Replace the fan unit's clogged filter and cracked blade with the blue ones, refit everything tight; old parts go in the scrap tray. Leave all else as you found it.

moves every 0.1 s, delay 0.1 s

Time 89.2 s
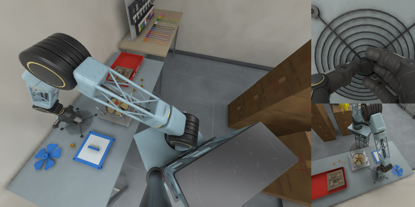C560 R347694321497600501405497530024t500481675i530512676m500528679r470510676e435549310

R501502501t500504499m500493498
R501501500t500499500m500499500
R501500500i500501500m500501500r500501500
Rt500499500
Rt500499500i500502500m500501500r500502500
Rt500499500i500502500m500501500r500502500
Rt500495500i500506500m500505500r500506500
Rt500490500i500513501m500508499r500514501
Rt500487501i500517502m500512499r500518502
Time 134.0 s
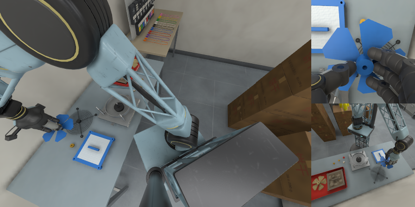C560 R362642296494600502405494530028t500476675i530516676m500528679r470517676e465519299

R552499544
R552499544
R552499543t500508498i500501500
R552500543t500509498i500500499
R552499543500500500500t500508498i500501500
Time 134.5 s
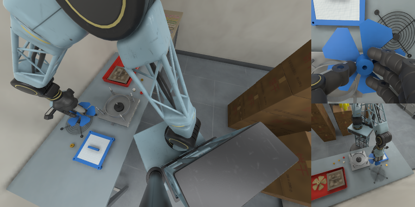C560 R388642318494600502405494530028t500476675i530516676m500527679r470517676e485509303

R552499544t500510497i500499500
R552500544t500509497i500501500m500486496
R552503544t500507498i500501501r500501501
R549510540t500508497r500501500
R544521536t500510497i500499500m500485496r500499500
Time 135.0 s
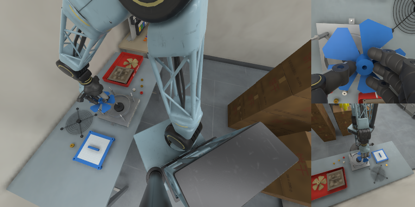C560 R414643341493600501405493530029t500475675i530516676m500527679r470517677e502504304

R532532527
R516539515501500500500t500511496i500498499
R505538504t500511497m500484496
R501531500
R500520500
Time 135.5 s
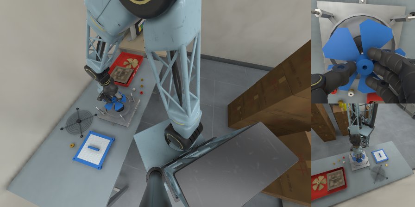C560 R426659350493600502405493530028t500476675i530515676m500528679r470516676e501506310

Ri500499500m500483495r500499500
R500501499
Rt500506498i500501501m500484496r500501500
Rt500503499i500503501m500486496r500503500
R500500500r500503501
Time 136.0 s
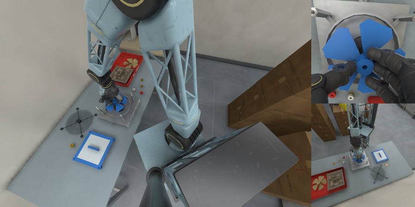C560 R425663350493600502405493530028t500476676i530515676m500528680r470516676e498507313

R500501500499500498500
R499503501499500497500t500506499m500488497
R499505501
R499505500
R500505500
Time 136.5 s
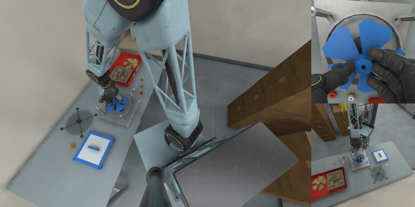C560 R425664350496600501405496530029t500474677i530517677m500526679r470518677e496508314

R500505500
R500500500t500508498m500489497
Rt500509497i500499500r500499500
hold
hold
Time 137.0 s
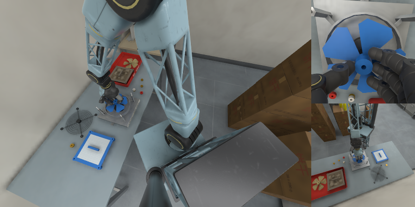C560 R425665350496600501405496530029t500474676i530517677m500526679r470518677e495508314

Rm500488496
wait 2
R500499501t500506498i500501500m500489497r500501500
R500498501
hold
R500498500
R499500500
